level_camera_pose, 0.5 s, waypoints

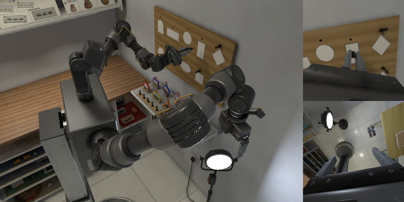R 271 690 588, 0 100 0, 37 0 -93, 110. L 194 663 1271, 88 -16 44, 47 39 -79, 13. Base. Camera 1209, -2 63 77, 100 3 0
R568673397500600500537500407110 L548666568588484544547539421013 B500500500

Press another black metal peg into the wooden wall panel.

R568672397 L560656574586472543551539423000
